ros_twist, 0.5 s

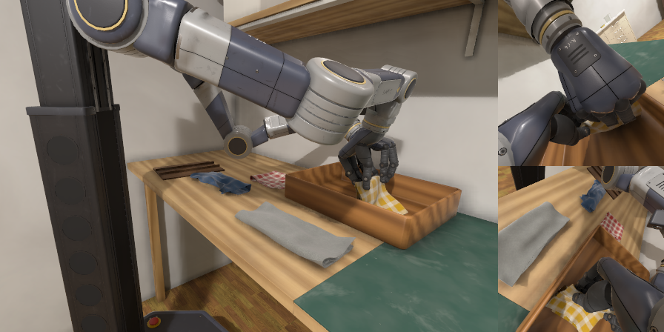R 535 -19 857, 20 -27 -94, -56 76 -34, 0, tips 15 35 125, 21 49 125, 4 49 126, -13 47 122, -27 49 110. L 614 30 858, 20 -28 -94, -56 75 -34, 1, tips 16 -35 126, 21 -51 126, 4 -50 127, -13 -47 122, -27 -49 109. Base. Camera 241 -620 1070, 4 96 -27, 100 -3 1

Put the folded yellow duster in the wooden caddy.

right_twist: {linear: {x: -0.028, y: 0.046, z: -0.057}, angular: {x: 0.02, y: 0.02, z: 0.00}}
right_gripper: {position: 0.000}
right_thumb: {thumb_x: 0.000, thumb_y: 0.000, thumb_z: 0.000}
right_index: {index_x: 0.000, index_y: 0.000, index_z: 0.000}
right_middle: {middle_x: 0.000, middle_y: 0.000, middle_z: 0.000}
right_ring: {ring_x: 0.000, ring_y: 0.000, ring_z: 0.000}
right_little: {little_x: 0.000, little_y: 0.000, little_z: 0.000}
left_twist: {linear: {x: -0.026, y: 0.047, z: -0.057}, angular: {x: 0.02, y: 0.01, z: 0.00}}
left_gripper: {position: 0.000}
left_thumb: {thumb_x: 0.000, thumb_y: 0.000, thumb_z: 0.000}
left_index: {index_x: 0.000, index_y: 0.000, index_z: 0.000}
left_middle: {middle_x: 0.000, middle_y: 0.000, middle_z: 0.000}
left_ring: {ring_x: 0.000, ring_y: 0.000, ring_z: 0.000}
left_little: {little_x: 0.000, little_y: 0.000, little_z: 0.000}
cmd_vel: {linear: {x: 0.000, y: 0.000}, angular: {z: 0.000}}
